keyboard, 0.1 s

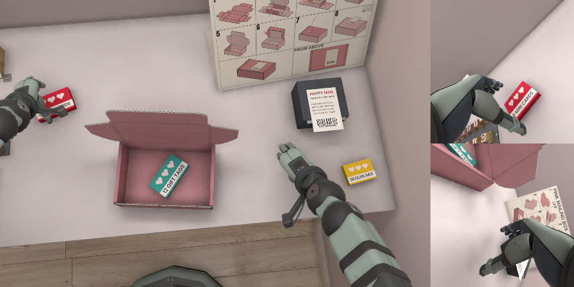R 187 881 178, 21 97 9, -51 3 86, 77, tips 12 -6 104, 18 82 106, 3 85 105, -11 85 102. L -416 889 347, 0 100 2, 33 1 -95, 81, tips 13 10 103, 18 -86 105, 3 -88 105, -11 -89 102. Base. Camera 1785, 1 97 26, 100 -1 0

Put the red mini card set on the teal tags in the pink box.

R> d21 f2 w2 i1 e2 x1 L> a3 f2 w9 q2 x1
